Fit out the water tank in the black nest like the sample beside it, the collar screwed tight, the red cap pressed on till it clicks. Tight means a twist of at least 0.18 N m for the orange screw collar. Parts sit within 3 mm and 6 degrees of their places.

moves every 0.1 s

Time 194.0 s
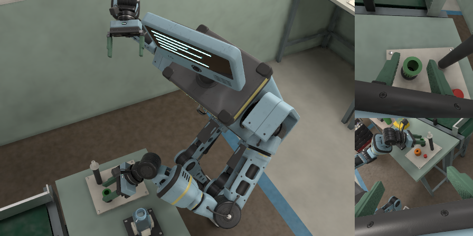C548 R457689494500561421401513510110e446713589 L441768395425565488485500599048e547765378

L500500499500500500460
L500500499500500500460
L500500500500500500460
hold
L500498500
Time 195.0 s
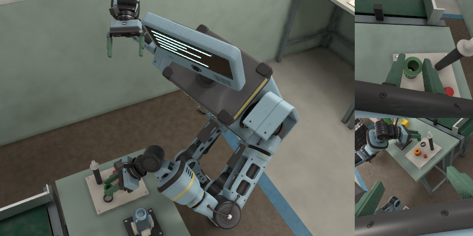C548 R457689494500561420401513510110e446713589 L445755392425564485481500598031e546760374

L534468482500493499500
L537472480500492499500
L538475480500492500500
L540479479500493500500e526485478
L542483478500493500500e532480475
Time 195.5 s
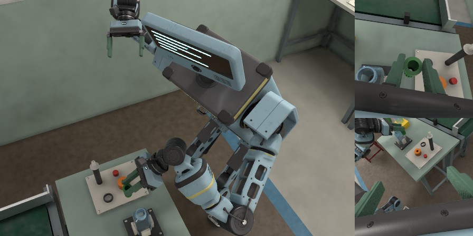C548 R457689494500561420401513510110e446713589 L465740382428564475468500595031e555753365

L543485477500493499500e534485479
L542488478500493499500e535486483
L534491483500495499500e534484484
L524494487500496500500e526487489
L513497493
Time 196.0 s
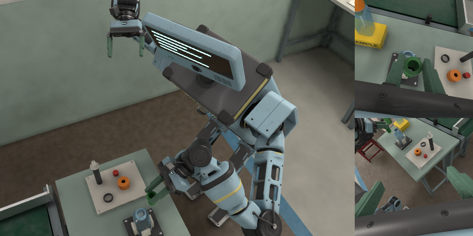C548 R457689494500561420401513510110e446713589 L484734372431565468458501591031e573745356

L505499497
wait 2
L500500500
hold
L498500499
L489501495
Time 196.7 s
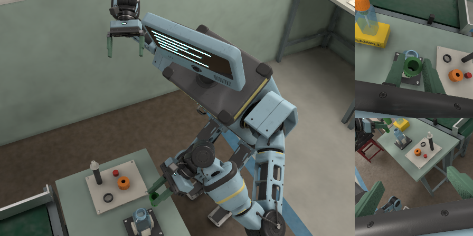C548 R457689494500561421401513510110e446713589 L486733371431565467457500590031e574744356

L478503491
L474505489501500500500
L476507490
L485510494
L494514497
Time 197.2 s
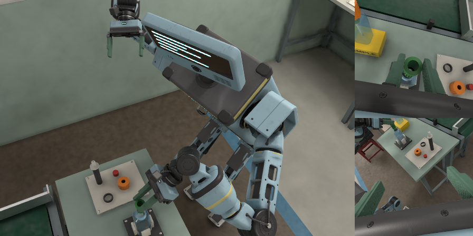C548 R457689494500561421401513510110e446712589 L475737366431565468457500590031e568746357

L499516499
L500515500
L500515500
L500522500
L499527499
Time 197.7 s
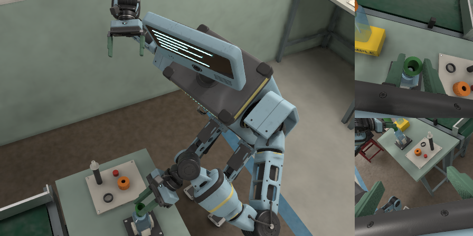C548 R457689495500561420401512510110e446713589 L475744366431564467457500590031e572750359

L497517498
L500507500
L500504501
hold
hold
